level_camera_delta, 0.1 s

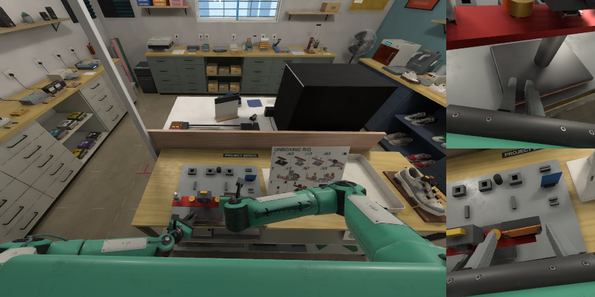R 43 623 287, 2 77 63, 100 1 -3, 79. L -157 808 269, 37 55 75, 89 1 -45, 14. Base. Head 1 47. Camera 850, 0 73 68, 100 0 0

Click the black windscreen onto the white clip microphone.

R496477511499494499465 L498508499498500502500 B500500500 E500500
